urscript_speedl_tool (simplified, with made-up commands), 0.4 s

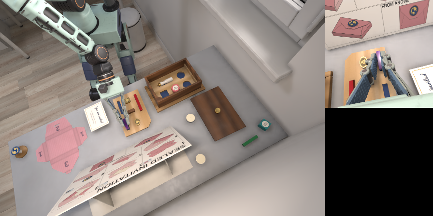R -229 699 244, 23 68 -70, -91 -10 -40, 11. Base. Camera 748, -9 92 39, 100 9 0

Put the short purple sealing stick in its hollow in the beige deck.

speedl(in_tool([-0.020, -0.002, 0.020, 0.00, 0.00, 0.00]), a=5)
rq_move(255)
set_base([0.000, 0.000, 0.000])
